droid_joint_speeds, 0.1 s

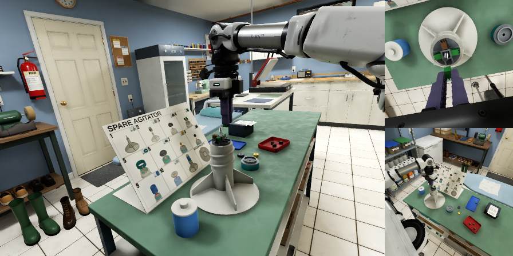R joints -103 105 74 107 71 100 -27, 549 332 257, 1 1 -100, 34 -94 -1, 10. Torso joints 682. Base. Camera 155 719 403, 80 -53 -29, -57 -81 -9

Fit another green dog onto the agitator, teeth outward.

[-0.04, -0.12, 0.17, 0.17, 0.15, -0.16, -0.14, 0.93, 0.000, 0.000, 0.000, 0.00]
